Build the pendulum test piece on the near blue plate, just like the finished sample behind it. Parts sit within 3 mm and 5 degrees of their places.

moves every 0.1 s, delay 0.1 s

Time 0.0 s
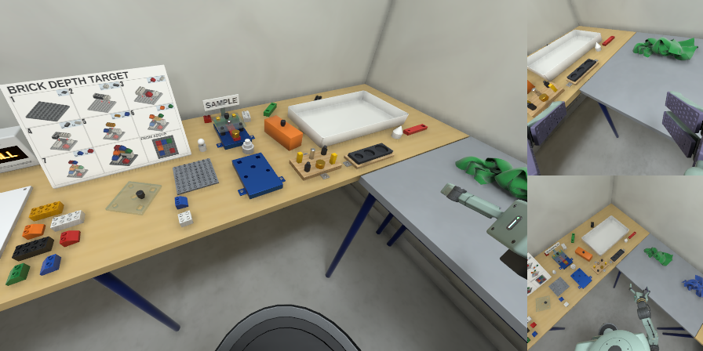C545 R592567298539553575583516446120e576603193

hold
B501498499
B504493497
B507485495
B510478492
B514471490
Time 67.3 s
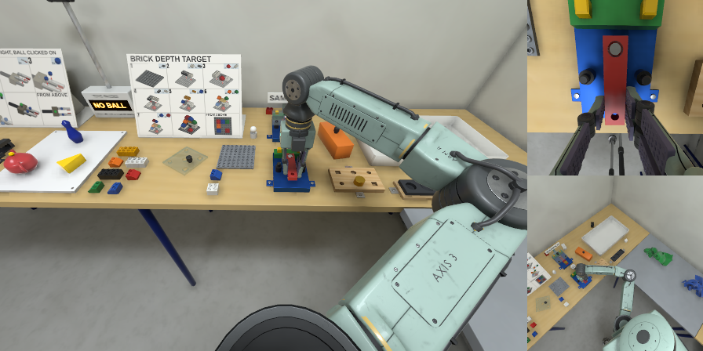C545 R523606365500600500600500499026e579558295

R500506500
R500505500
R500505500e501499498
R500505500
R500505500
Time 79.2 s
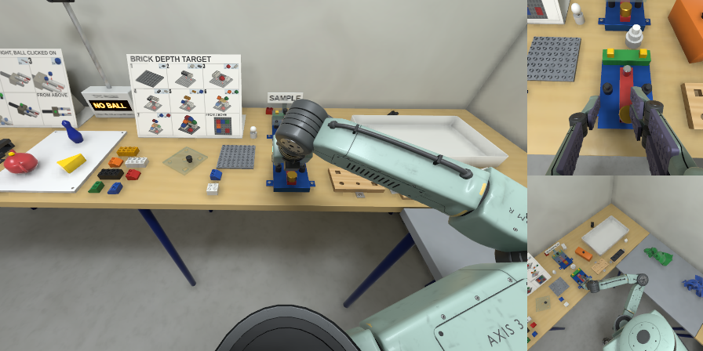C545 R515595362500581558600500500041e589559277

R451500516489498499500
R451500516490498499500
R451500516490498499500
R451500516489498500500e455492542
R452501516490498500500e453494538
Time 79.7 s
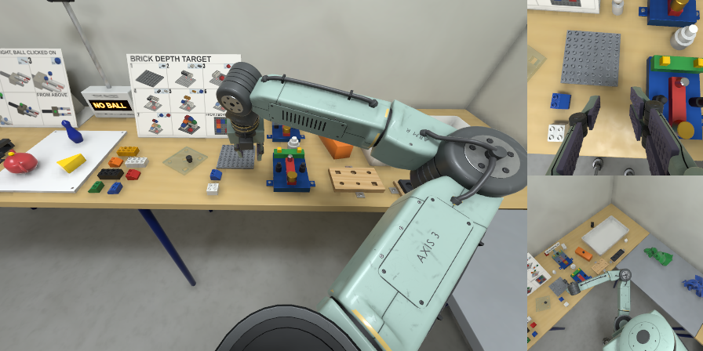C545 R489594371501592540600498503041e568550305

R452500515490498500500e452498535
R452500515490498500500e450501532
R452500516490498500500e447503529
R452501516490498500500e445504525
R452501516490498500500e441505522
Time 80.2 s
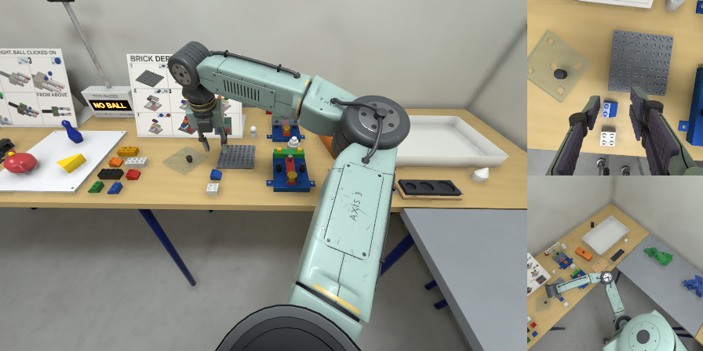C545 R463595380500598520600498507041e541549324

R453502515491498500500e440508518
R456506514491498500500e441510513
R469515511492498500500
R483521506494499500500
R494516503
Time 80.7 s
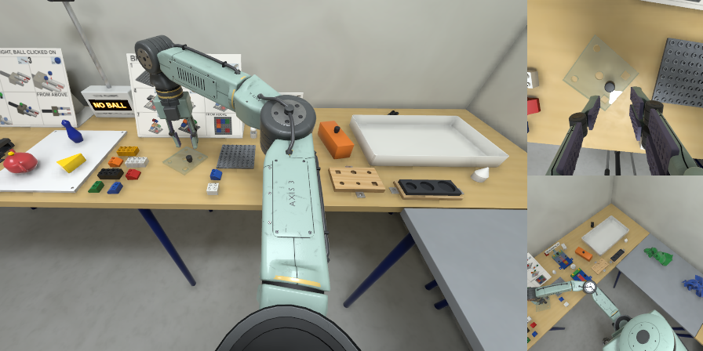C545 R440597387500600501599500511041e510553332

hold
hold
hold
R500513501
R500525501501499501500
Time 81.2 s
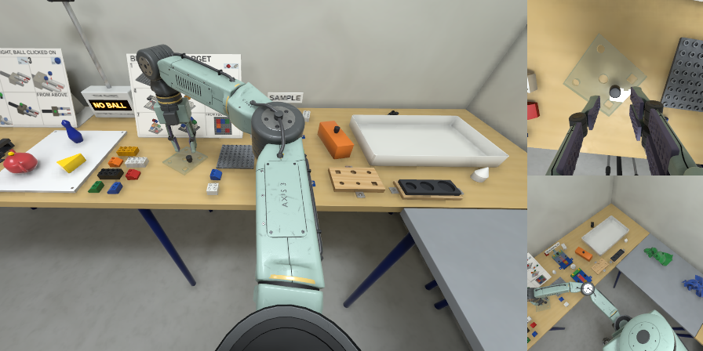C545 R438601388500600499599500511041e508556333

R500528501e508510502
R500521500e506507501
R501511500
hold
R500500500
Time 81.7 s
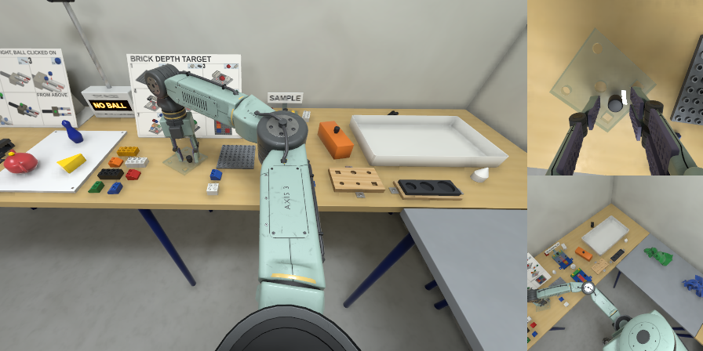C545 R438613388499600500599501512041e511561334

hold
hold
hold
R500500500500500500460
hold
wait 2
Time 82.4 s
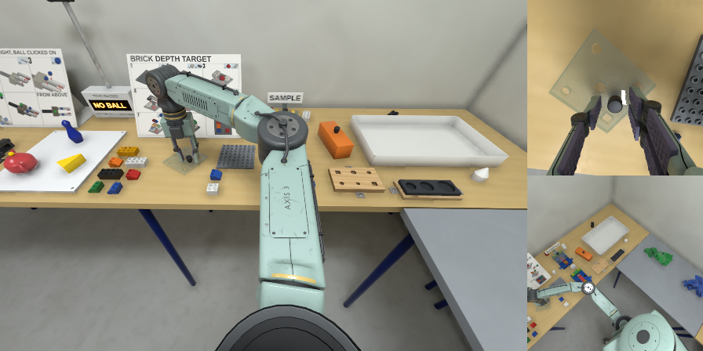C545 R438613388499600500599501512034e510561334

hold
hold
hold
hold
hold
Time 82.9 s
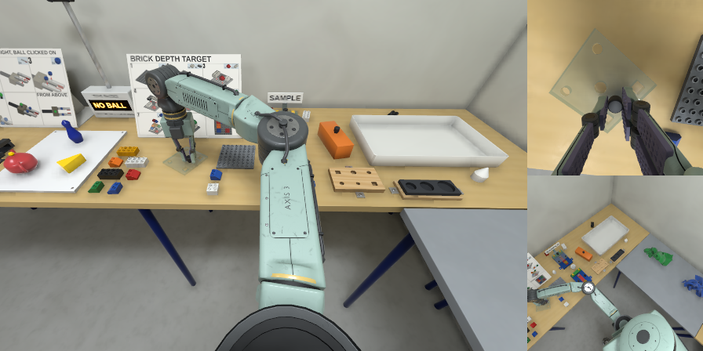C545 R438613388499600500599501512018e511561334

hold
R500494500
R500484500
R500472500500501500500
R500464500500502500500
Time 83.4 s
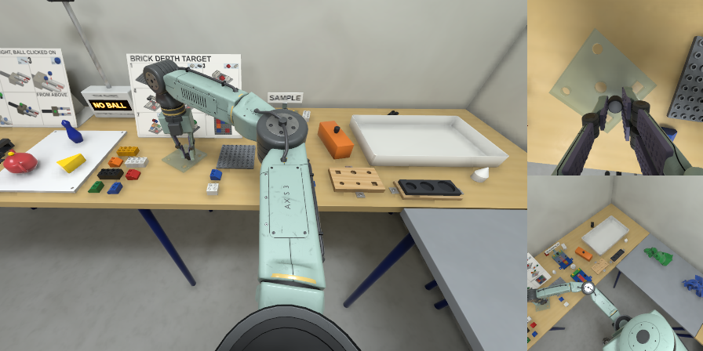C545 R438608388499600500599501512018e510560334

R502465500500507500500e494482496
R504475500500515499500e498485495
R510484500500524500500e506488496
R518489500500531500500e514491497
R524493501500535500500e520493497
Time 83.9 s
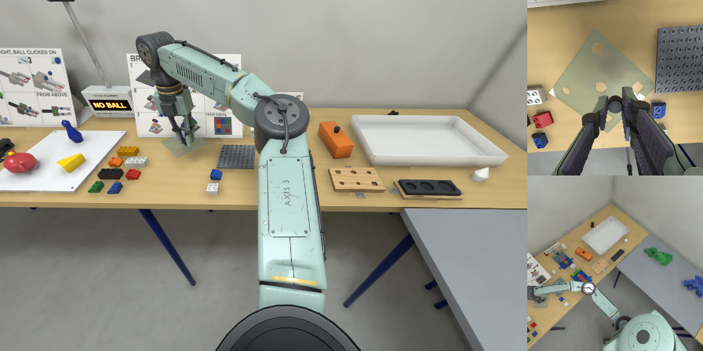C545 R441594388500600500599500484018e509552332

R527496500500537500500e524494496
R528499500500538500500e525495495
R528500501499537500500e524496494
R528500501499538500500e523494493
R528499500500538500500e522493493
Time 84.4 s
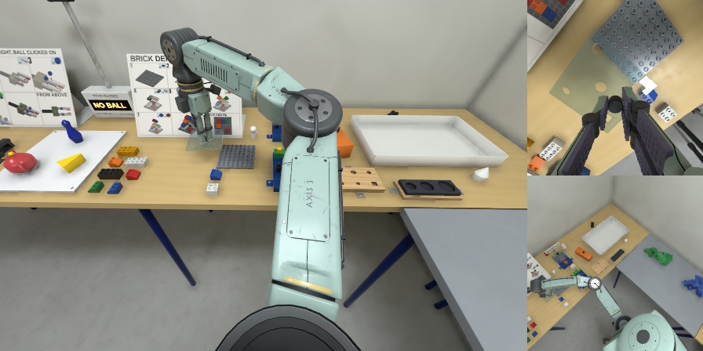C545 R454593388500600500570500429018e522549330

R528499500500538500500e522494492
R528500500500538500500e521494492
R528500500500537500500e520493491
R529499500500538500500e520493490
R528499500499537500500e518493490
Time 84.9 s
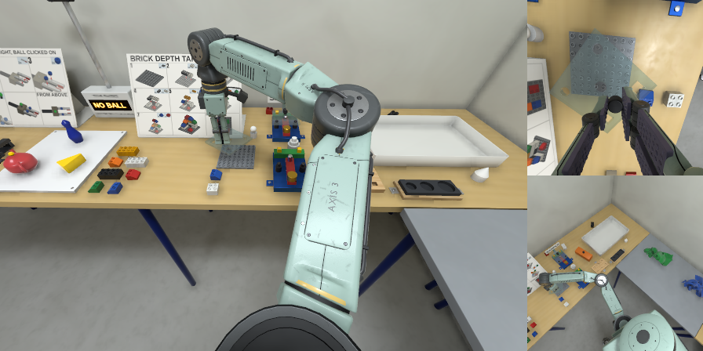C545 R471593388500600501500501400018e534545325

R528500501499538500500e518498492
R528500501500537500500e519505494
R529500500500538500500e519503492
R528499500500538500500e516496490
R527499500500538499500
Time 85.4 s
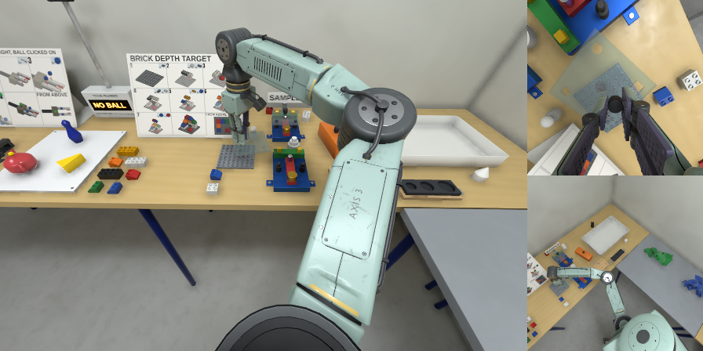C545 R486593388499600500434500425018e544545321

R527500500500537499500e516504493
R528500501500537500500
R529500501500538500500
R529499500500538500500
R528499500500537500500e512493488
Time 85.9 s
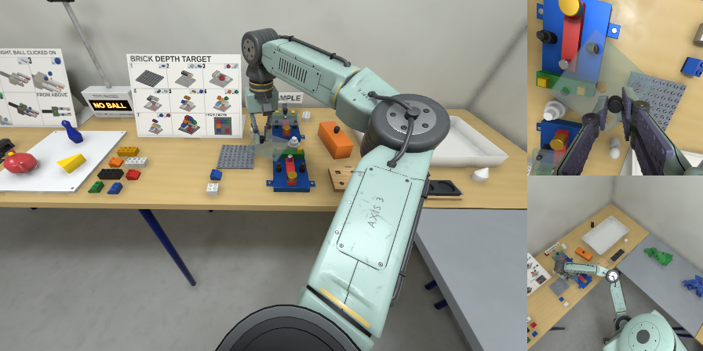C545 R502593389500600501401500485018e552545316

R529500500500538500500e513501491
R528500500500539500500e513505492
R528501500500538500500e511501492
R526501500500535499500e509497491
R522503500500531500500e507497493
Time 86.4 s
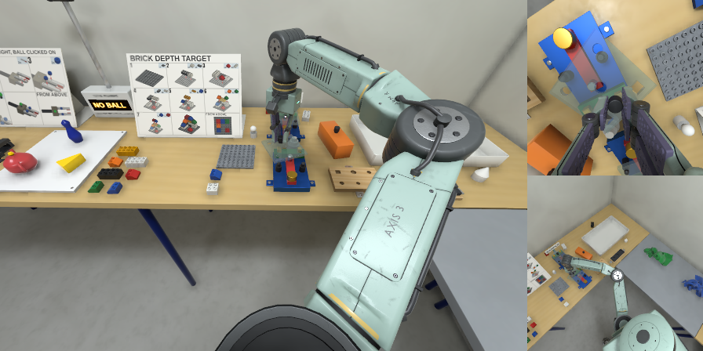C545 R517593389500600500415500553018e559545310

R517508501500524500500e506499494
R511512500500514500500
R505510499500507500500
R502505500
R500501500
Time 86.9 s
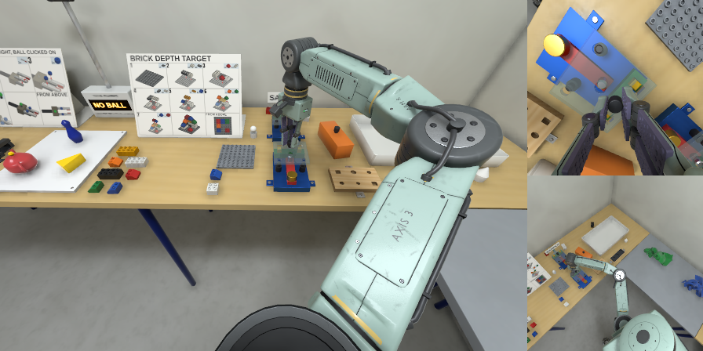C545 R523597389500600500436500577018e563545308

hold
hold
R500500500499500500500
R499502500
R499503500499501500500
R499504500
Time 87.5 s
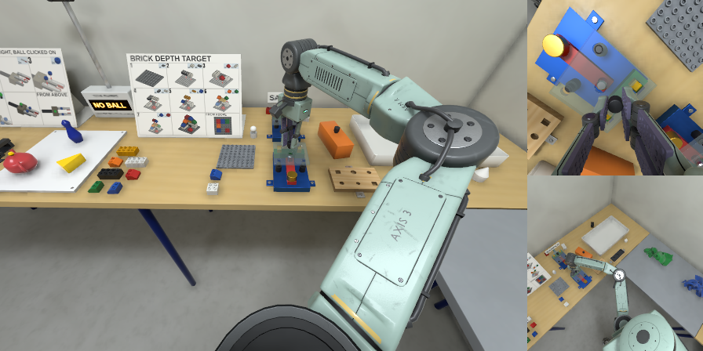C545 R523598389500600499436501577018e563545308

R500504500
R500505500
R500505500
R500504500
R500504500
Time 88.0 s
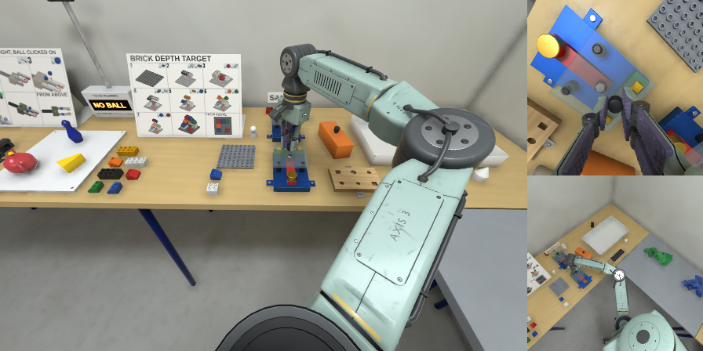C545 R523601389500600499437501577018e563547308

R500504500
R500503500
hold
hold
R500500500500500500540
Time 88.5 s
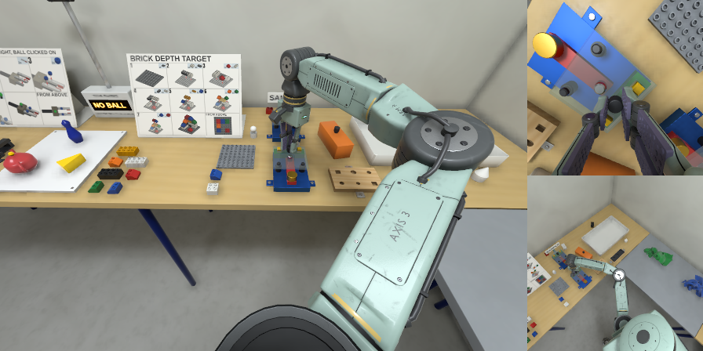C545 R523602389500600499437501577018e563547309

R500500500500500500540
R500499500499500500540
R500499500499500500540
R500499500500500500540
R500497499500500500540
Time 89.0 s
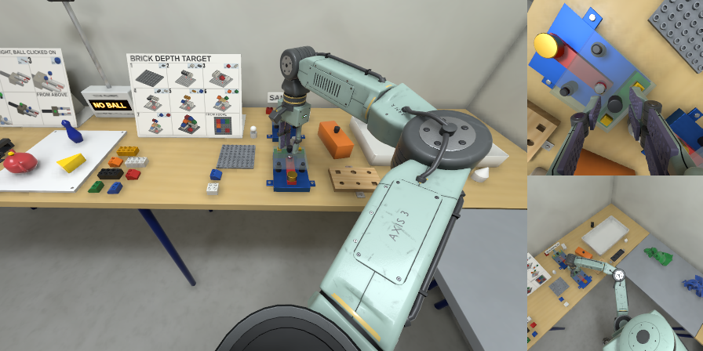C545 R523602389500600498437501577043e563547309

R500486498500500500540
R500474497500500500540e497486496
R499465491500500500540e497480492
R498462484500500500540e501485490
R497467481500500500537e506495491
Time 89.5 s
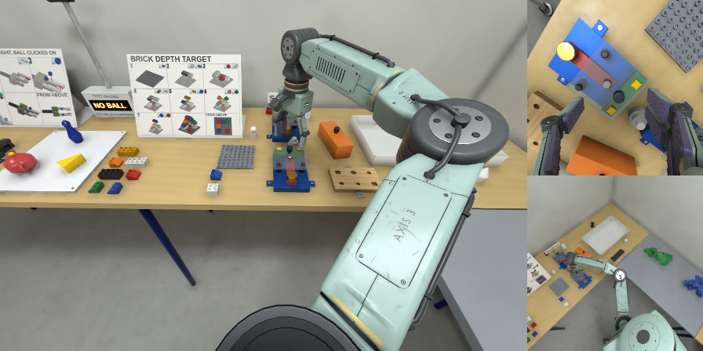C545 R523593387500600499437501577083e562543307

R498476483
R499488490
hold
hold
hold
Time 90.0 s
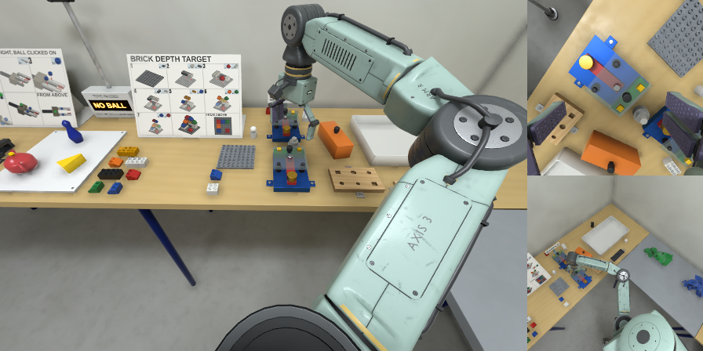C545 R522582380500600499437501577120e564540303

hold
hold
hold
hold
hold
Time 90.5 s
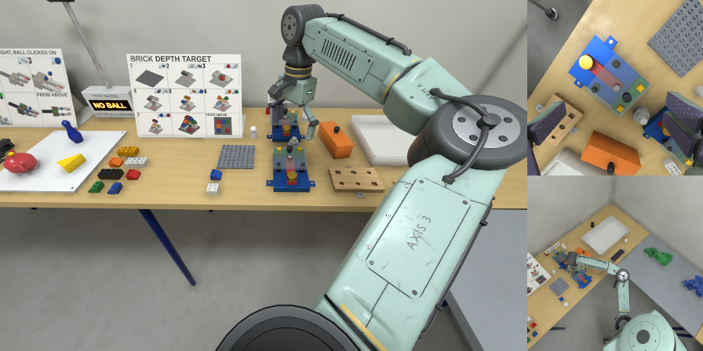C545 R522582380500600499437501577120e564540303

hold
hold
hold
hold
hold
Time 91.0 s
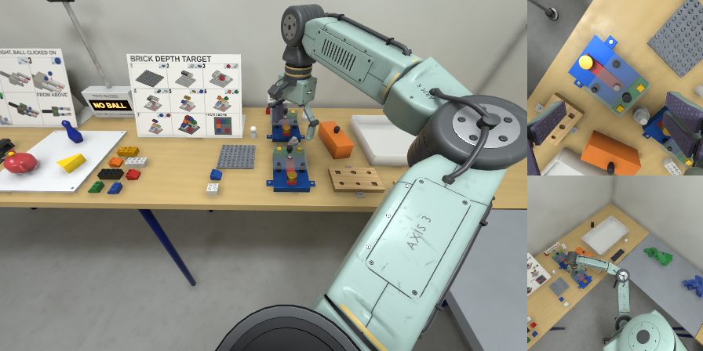C545 R522582380500600499437501577120e564540303

done
